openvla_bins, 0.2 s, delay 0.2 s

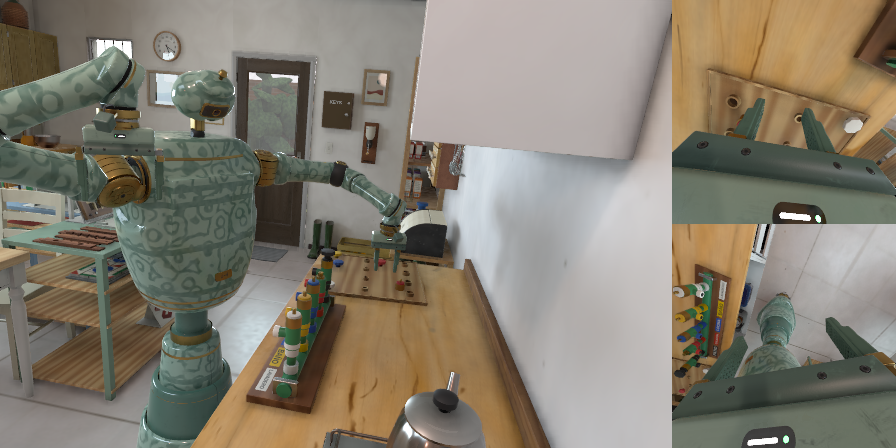R -395 -57 770, -8 96 26, -90 4 -43, 110. L 167 147 1400, -8 96 26, -100 -9 1, 52. Base. Camera 619, 8 -96 -26

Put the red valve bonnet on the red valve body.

128 128 128 128 128 128 255 148 133 159 129 123 125 122 128 128 128
